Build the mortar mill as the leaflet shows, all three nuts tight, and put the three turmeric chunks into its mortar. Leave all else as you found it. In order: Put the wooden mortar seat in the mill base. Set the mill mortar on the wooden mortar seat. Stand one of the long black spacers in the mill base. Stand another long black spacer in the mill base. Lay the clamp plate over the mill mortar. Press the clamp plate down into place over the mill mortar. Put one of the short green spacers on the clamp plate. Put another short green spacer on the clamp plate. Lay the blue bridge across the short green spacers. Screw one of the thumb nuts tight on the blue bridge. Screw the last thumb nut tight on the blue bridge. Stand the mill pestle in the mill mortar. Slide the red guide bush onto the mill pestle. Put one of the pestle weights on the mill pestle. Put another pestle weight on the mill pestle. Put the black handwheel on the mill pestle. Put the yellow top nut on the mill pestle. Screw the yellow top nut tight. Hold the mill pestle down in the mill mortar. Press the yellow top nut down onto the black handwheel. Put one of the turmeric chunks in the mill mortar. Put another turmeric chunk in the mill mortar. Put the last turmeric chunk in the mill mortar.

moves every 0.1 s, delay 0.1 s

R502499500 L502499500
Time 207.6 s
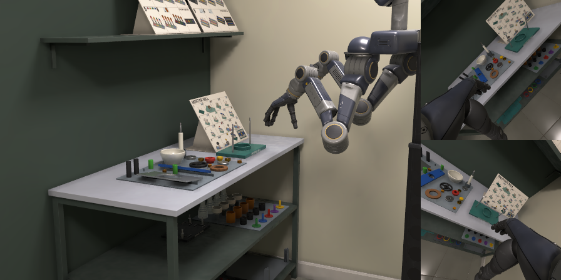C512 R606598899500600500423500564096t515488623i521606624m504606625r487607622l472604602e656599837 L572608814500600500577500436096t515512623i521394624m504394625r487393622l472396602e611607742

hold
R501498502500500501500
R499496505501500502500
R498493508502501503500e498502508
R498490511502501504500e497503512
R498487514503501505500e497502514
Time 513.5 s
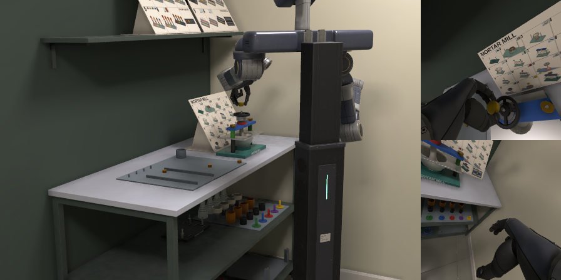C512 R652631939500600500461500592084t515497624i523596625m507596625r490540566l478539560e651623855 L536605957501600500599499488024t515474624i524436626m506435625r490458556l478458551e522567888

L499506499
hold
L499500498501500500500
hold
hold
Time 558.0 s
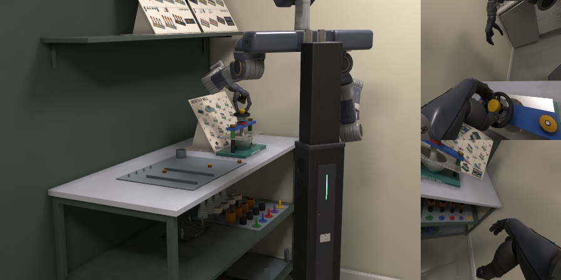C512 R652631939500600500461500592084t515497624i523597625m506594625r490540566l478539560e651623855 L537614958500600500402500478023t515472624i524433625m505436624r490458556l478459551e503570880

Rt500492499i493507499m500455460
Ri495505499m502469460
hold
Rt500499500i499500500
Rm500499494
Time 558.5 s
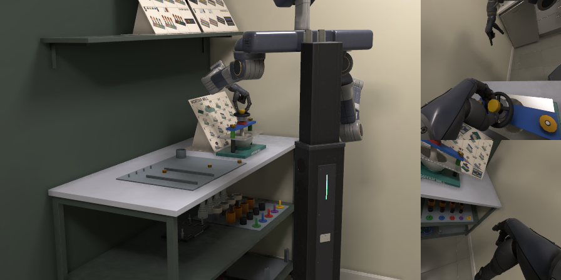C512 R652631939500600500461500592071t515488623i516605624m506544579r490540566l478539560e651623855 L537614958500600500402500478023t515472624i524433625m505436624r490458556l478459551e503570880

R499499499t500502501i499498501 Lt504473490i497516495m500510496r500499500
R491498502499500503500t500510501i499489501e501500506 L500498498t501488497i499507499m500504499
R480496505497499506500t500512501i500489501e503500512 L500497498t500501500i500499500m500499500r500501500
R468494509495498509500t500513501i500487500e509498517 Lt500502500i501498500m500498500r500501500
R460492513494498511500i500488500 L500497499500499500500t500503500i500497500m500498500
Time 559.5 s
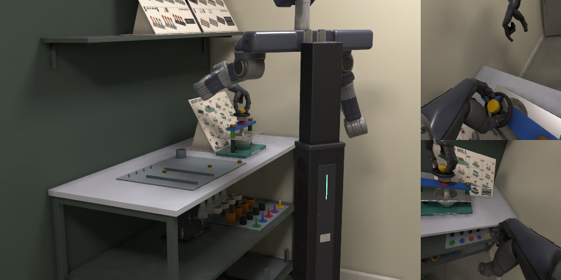C512 R621626948471594483456502590040t515507624i515583625m506543575r490540566l478539560e659620869 L536614958499600500424499435037t515479624i524426626m505428625r490459559l478459553e495576872

R458493514494499513500t500504500i500496500 L501500499500456499500m501500500e497513490
R457493514494498513500t500501500i500502500 L500500500501455499500r500500502l500500502
R456493514494498513500t500503500 L500500499500454500500m500499500r500500502
R455493514494498513500m500500501 L500499499500453500500r500500502
R454493514494498514500e494492525 L499499499500453500500r500500502l501500502
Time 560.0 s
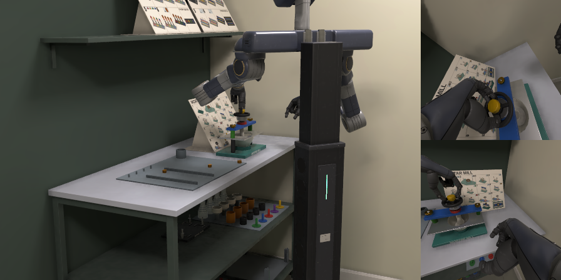C512 R596621956451582470452503587038t515510625i515581625m506543574r490540566l478539560e660616883 L536614958500600500500500400038t515480624i524427626m507427625r490459565l478460558e493582868

R454493514494499514500t500501500e492491524 L499500499500462500500
R455493514494499513500 L500499499500480501500
R455493514494498513500
R455493514494499514500
R458494512495499513500
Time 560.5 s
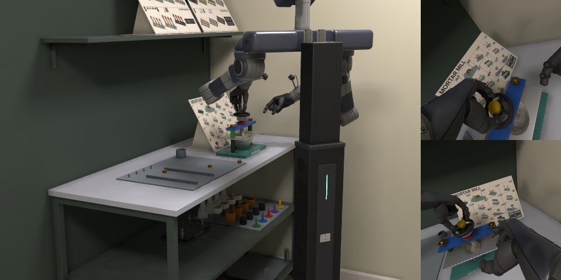C512 R569617963434562457447502585037t515511625i515582625m506543575r490540566l478539560e654611897 L536614958500600500543500410038t515480624i524427626m506427625r490459566l479460559e500581873

R465495510496499510500
R474496508497500508500 L500500498
R483498505498500506500
R490498502499500503500
R496499500
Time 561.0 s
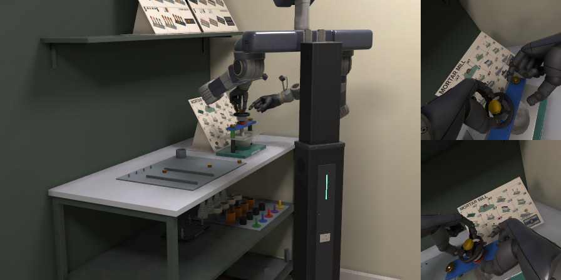C512 R553614968427548452445500584037t515511625i515582625m506543575r490540566l478539560e645607905 L536614958500600500543500410038t515480624i524427626m506427625r490459566l479460559e500581873

R499499500
hold
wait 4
R499499497 L501499499
hold
hold
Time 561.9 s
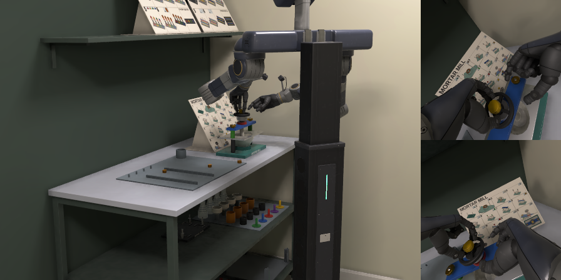C512 R553614968426547452445500584037t515511625i515582625m506543575r490540566l478539560e644607905 L536614958500600500543500410038t515480624i524427626m506427625r490459566l479460559e500581873

hold
Lt500495500i499506500m500505500
L500501499
Lt500495500i500506500m500505500
L500500498t500499500i500506500m500505500
Lt500501500i500501500m500505500
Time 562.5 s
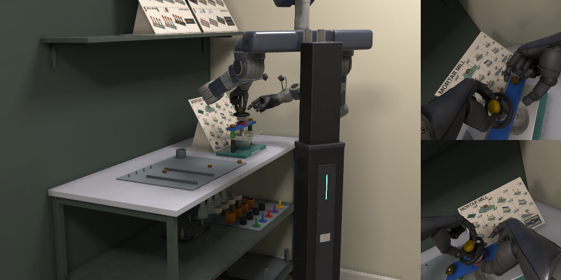C512 R553614968426547452445500584037t515511625i515582625m506543575r490540566l478539560e644607905 L536614958500600500543500410029t515476624i524432626m506432625r490459566l479460559e500581873

Lm500505500
Lm500506500
L500498499t501491499i500506499m500503499r500500499
L500493499t501480495i499511497m499507496r500500497l500500498
L500487499t502470490i498515495m499511494
L500480499t503469489i497516495m499513494r500500497l501500497
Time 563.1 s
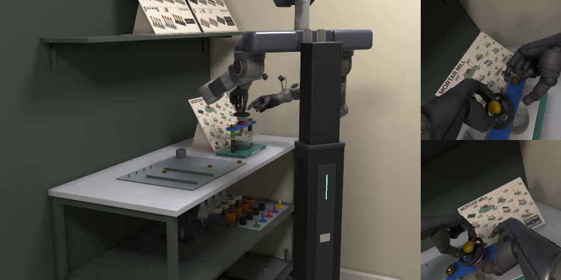C512 R553614968426547452445500584037t515511625i515582625m506543575r490540566l478539560e644607905 L536613958500600500543500410025t515476625i524435626m506437626r490459565l479460559e500581874

L501477498t504468488i497518494m500514493r500500497
L501477498t504469489l501499498
L500482498r500500497l500500498
L499489498m499513494l500500498e498492503
L500494499
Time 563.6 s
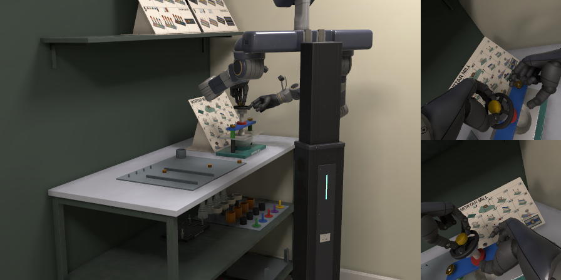C512 R553614968426547452445500584037t515511625i515582625m506543575r490540566l478539560e644607905 L536604958500600500543500410023t515474624i524435626m506438625r490460561l479460555e500577876

Lr500499497l500499498
hold
hold
R493503493500500501500t500504500i500495500 Lr500499498l500499498
R485509488
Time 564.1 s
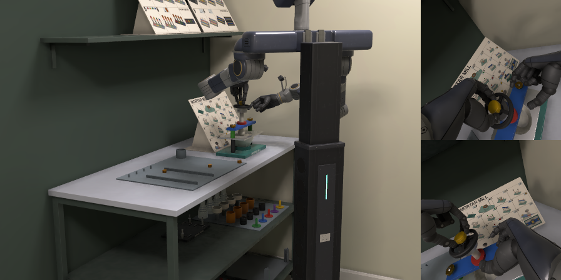C512 R552614968426547452445500584037t515511625i515582625m506543575r490540566l478539560e644607905 L536603958500600500543500410023t515474624i524435626m505438625r490459558l479459552e500576876

R481512486t500504500i500495500
R480512486t500504500i500495500e494502497 Lr499499499
R481511486t500504500i500495500
R484510487t500504500i500495500
R487508489t500504500i500495500
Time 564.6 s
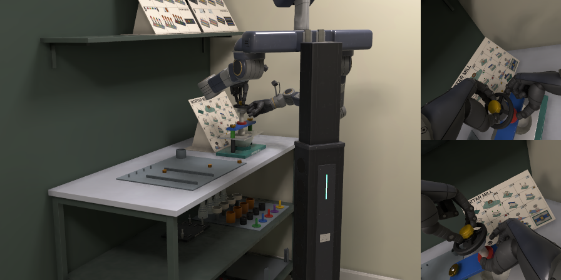C512 R543620962426547452445500584027t515517625i515574625m506543575r490540566l478539560e641610902 L536603958500600500543500410023t515474624i524435626m505438625r490458556l478458551e500576876

R491505492t500505500i500495500 L500497498
R495503495t500505500i500495500
R497501496t500505500i500495500
R498500497t500505500i500495500
Rt500505500i500495500
